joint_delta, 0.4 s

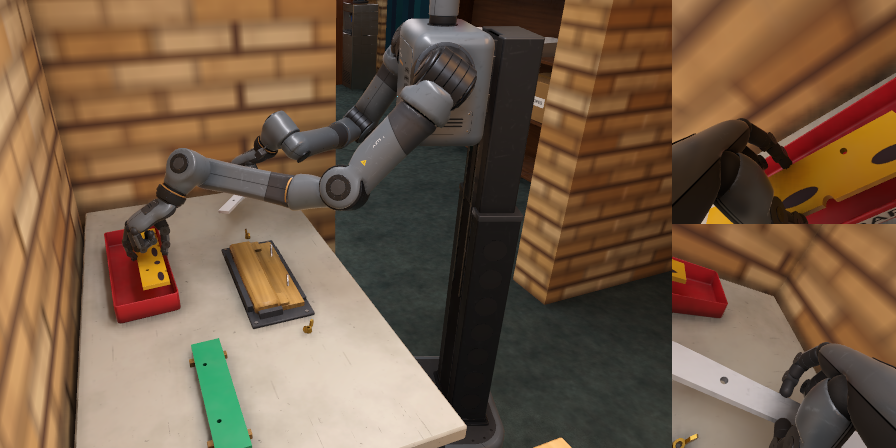R joints 24 23 -52 105 -6 -95 83, 540 -72 100, 4 0 -100, 90 -44 4, 12, tips 17 27 108, 26 65 109, 6 45 63, -13 42 57. L joints 36 12 -21 63 -8 -71 59, 717 225 82, 2 2 -100, -85 -52 -3, 31, tips 16 -13 124, 26 -77 125, 6 -45 64, -14 -43 57. Torso joints 771. Base. Camera 311 1267 696, -2 -89 -46, -100 2 0

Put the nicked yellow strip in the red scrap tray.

R499501500502500499500488t502514495i499486493m500500500r500500500 L604493460327539573539485t502481497i498519496m500500500r500500500 B500500500
